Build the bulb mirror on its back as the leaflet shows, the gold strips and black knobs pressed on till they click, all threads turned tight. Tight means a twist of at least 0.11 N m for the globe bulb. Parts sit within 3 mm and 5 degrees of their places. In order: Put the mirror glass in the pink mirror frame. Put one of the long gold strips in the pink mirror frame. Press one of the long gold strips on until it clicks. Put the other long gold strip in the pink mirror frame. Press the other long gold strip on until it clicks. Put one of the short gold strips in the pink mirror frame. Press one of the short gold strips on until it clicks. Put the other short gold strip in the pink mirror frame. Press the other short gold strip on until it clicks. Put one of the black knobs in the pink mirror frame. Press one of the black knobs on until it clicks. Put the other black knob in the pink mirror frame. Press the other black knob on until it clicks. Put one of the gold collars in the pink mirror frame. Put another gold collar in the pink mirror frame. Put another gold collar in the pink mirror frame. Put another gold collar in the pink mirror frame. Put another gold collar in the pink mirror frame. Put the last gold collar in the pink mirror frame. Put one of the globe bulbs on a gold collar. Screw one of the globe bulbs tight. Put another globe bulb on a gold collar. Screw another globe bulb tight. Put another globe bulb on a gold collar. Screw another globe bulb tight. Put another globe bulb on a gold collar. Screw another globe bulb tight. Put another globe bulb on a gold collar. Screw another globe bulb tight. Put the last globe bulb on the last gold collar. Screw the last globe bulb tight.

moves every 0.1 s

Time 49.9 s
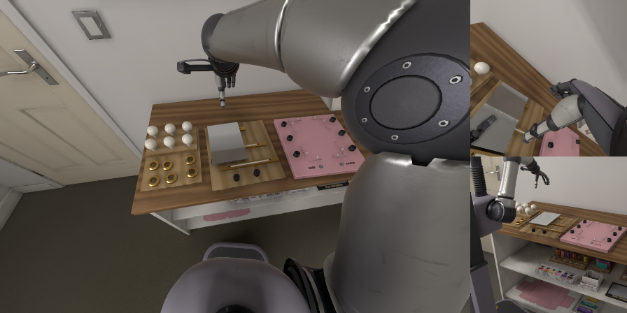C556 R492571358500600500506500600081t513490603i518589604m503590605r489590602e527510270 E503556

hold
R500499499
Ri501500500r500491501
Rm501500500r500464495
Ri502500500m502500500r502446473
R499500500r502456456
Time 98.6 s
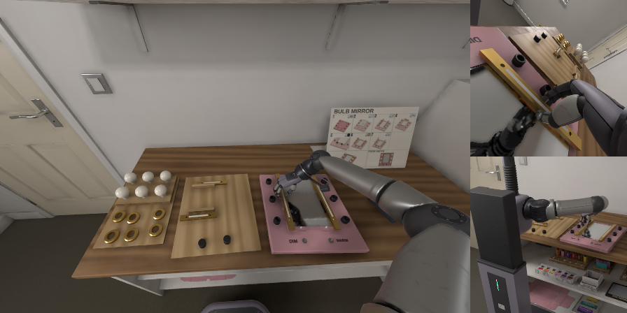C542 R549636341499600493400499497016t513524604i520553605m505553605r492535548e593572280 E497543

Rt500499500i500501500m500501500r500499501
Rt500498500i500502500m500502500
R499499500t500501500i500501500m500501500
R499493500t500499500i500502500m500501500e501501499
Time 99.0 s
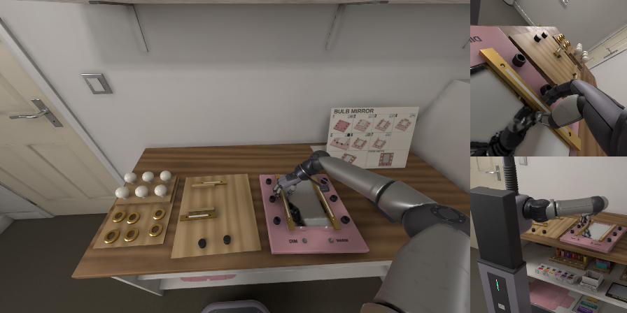C542 R549637341499600494400499497020t513522604i520555605m505555605r492535549e593572281 E497543

R499487499500498500500t500494500i500507500m500508500r500500501e501500499
R498487497500494500500t500493500r500499504
R497491494501488500500t500495500r500499505
R495495493502483500500r500500505
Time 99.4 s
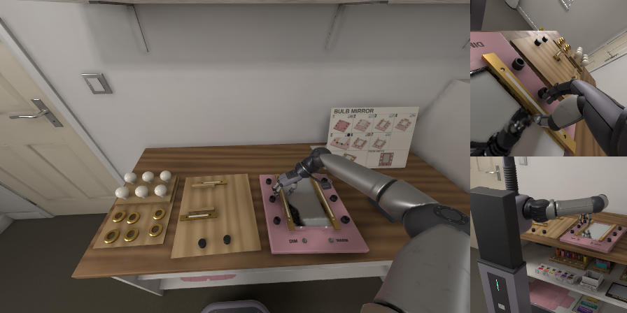C542 R548633341499600494400498491032t513517604i520561605m505562605r492534552e593572281 E497543

R494498492502479500500i500501500r500500503
R493499491502476500500
R493499490502475500500r500500501
R493499490503475500500
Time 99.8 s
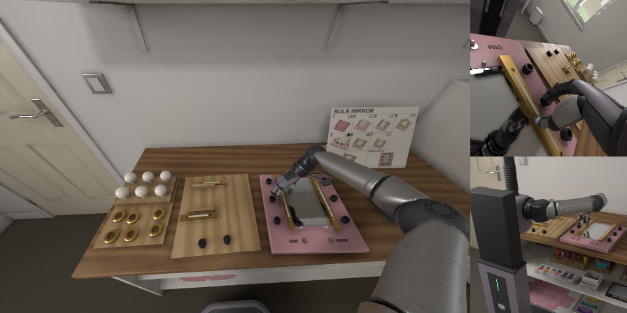C542 R547633338500600496406499466034t513516604i520562605m505563605r492534555e591571283 E497543

R494499490503476501500
R494499491502479501500
R495500492501482500500
R496503494501487500500
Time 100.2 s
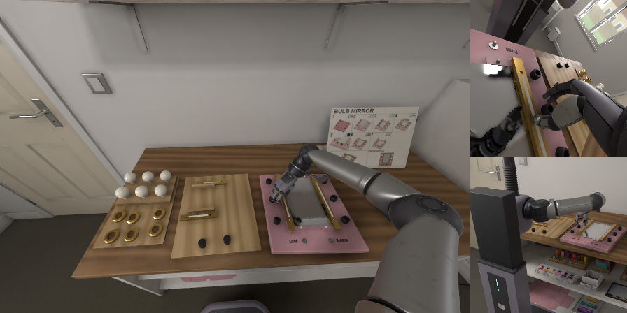C542 R545633336500600499417499444034t513516604i520562605m505563605r492534555e589571286 E497543

R497506496501492500500
R498510498
R499512499
R499514499
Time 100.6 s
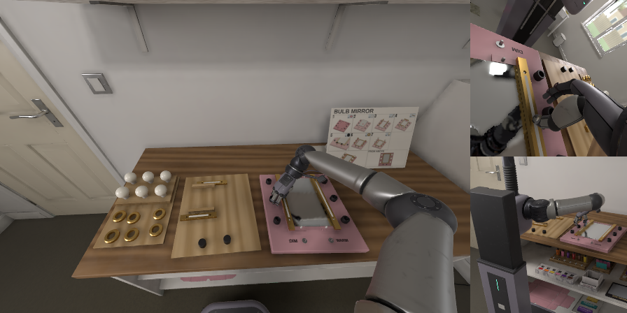C542 R544635335500600500421500439034t513515604i520562605m505563605r492534555e588572287 E497543

R500517499
R500519500
R501519500
R501519500
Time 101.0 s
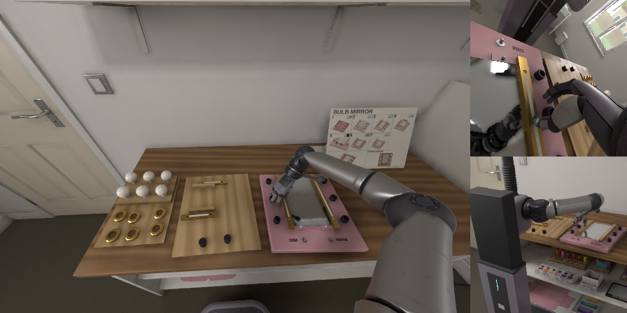C542 R545635336501600502421502439036t513514604i520562605m505563605r492534555e588572288 E497543

R501519500t499503501
hold
R501517500t498504501
R501512500
R501506500t498504502
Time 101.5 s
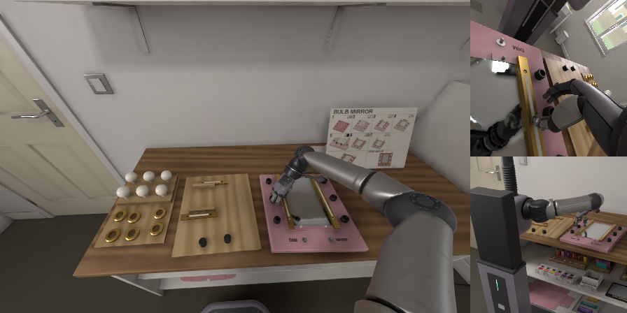C542 R545635336502600503421503439035t513515604i520562605m505563605r492534555e588571288 E497543

R501499500e502504498
R500494500t498503501
R500494500
hold
